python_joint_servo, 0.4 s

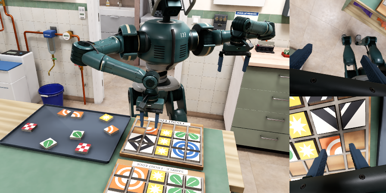R joints 98 47 -109 112 -91 76 88, 421 -193 59, 1 -1 -100, -41 -91 1, 50. L joints 117 65 -90 128 -66 102 -126, 320 241 244, 0 0 -100, -22 -98 0, 110. Torso joints 403. Base. Camera 1247 -456 640, -85 25 -46, 26 96 3
right.servo_j([1.706, 0.823, -1.907, 1.954, -1.585, 1.322, 1.543])
right.gripper.move(0.050)
left.servo_j([2.036, 1.128, -1.577, 2.240, -1.151, 1.772, -2.206])
left.gripper.move(0.110)
torso.move(0.403)
base.move(0.000, 0.000, 0.000)

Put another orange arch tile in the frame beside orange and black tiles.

right.servo_j([1.744, 1.169, -1.937, 2.167, -1.637, 1.363, 1.130])
